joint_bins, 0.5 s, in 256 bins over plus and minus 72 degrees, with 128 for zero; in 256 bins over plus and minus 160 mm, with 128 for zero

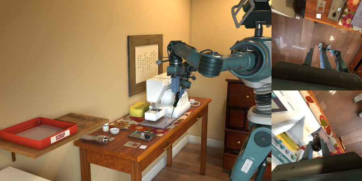R joints 70 36 -81 99 -123 83 -7, 520 -146 949, 30 -3 -95, -89 34 -29, 25. L joints 92 77 -80 123 97 -99 46, 359 328 1095, 1 0 -100, 1 -100 0, 24. Torso joints 469. Base. Camera -138 1598 1382, 48 -85 -21, -87 -49 -2

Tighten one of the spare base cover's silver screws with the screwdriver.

140 129 113 128 135 120 29 1 128 128 128 128 128 128 128 57 128 128 128 128
